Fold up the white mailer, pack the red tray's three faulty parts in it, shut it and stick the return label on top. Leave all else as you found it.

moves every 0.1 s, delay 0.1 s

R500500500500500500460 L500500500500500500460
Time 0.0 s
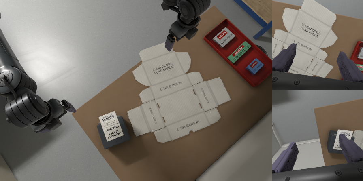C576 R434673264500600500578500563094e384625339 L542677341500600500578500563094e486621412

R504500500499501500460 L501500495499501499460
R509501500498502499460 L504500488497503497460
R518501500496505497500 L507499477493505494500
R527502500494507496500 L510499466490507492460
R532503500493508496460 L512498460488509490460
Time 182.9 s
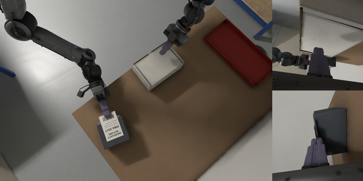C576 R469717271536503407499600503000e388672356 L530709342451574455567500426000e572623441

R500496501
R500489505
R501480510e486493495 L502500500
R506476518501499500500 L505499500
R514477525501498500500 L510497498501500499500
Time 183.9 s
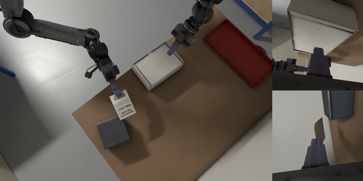C576 R484704294543507410497600506000e385673359 L540706340453577456568500427000e573620440

R534499543502495501500e520508514 L514496495501499499500
R534499543502495501500e522508516 L510498494501499499500
R534501544501495501500 L506499493501500499500
R534502543501495501500 L502500493
R534502544502495501500 L499501493
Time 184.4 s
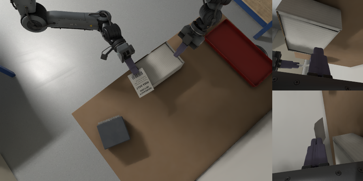C576 R503704318551510415494599509000e396677368 L546704337455579458569500427000e572617436

R533502544502495501500 L497502493
R532502542502495501500 L498502493
R527502534501496501500e521502515 L498502494
R519501523501497500500e516500509 L499501495
R510500512 L499500497
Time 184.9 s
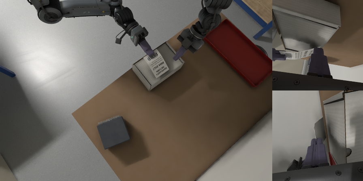C576 R520705340558514420492599511000e409680380 L545705334455579458569500427000e570618432

R503500505
hold
hold
hold
hold
R500503500501500501500 L497502498
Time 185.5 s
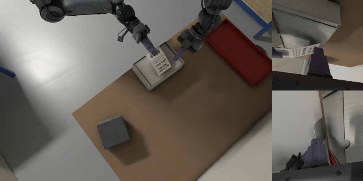C576 R521705342559514420492599511000e411679381 L545705333455579458569500427000e569618431

R500507500502500502500 L493504495
R500512499504500503500 L487506490
R500516499505500504500 L483508487
R500515500505500504500 L481511485
R500513501505500503500 L480513485
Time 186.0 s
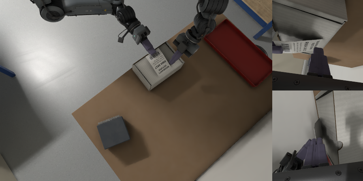C576 R521710342558521421488598516000e411679382 L540708329455579458569500427000e566620427

R500508500 L482516488
R500504500 L487517491
L494515495
L499512499
L501511500
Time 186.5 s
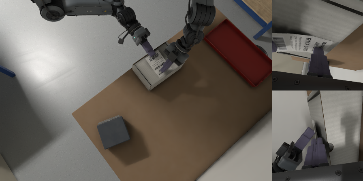C576 R521714342557525422485597521000e412679383 L532715323455579458568500427000e559626420

L500513501
hold
hold
R500499500501499500514
hold
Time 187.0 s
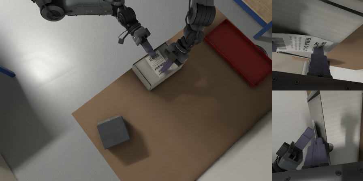C576 R521714342557525422485597521000e412679383 L532716323454578458568501427000e559626420

hold
hold
hold
hold
R499499502
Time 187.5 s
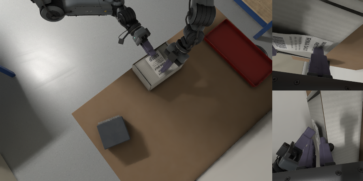C576 R521714342557526422485597521014e411679382 L532716323454578458568501427000e559626420

R497499505
R492498508
R488497512 L500512500
R484495519 L500508501
R479491526e483502517 L500502501
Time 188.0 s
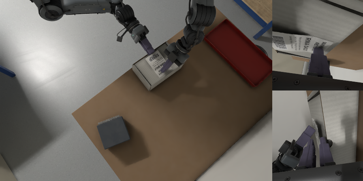C576 R519713345558526422485597521014e409680384 L532716323454578458568501427000e559626420

R473489527e473501528 L496497506
R466487522e465498526 L489495516
R468488513e468496513 L487497519
R476492505e477496507 L489503515
R487495501e486498506 L493508508
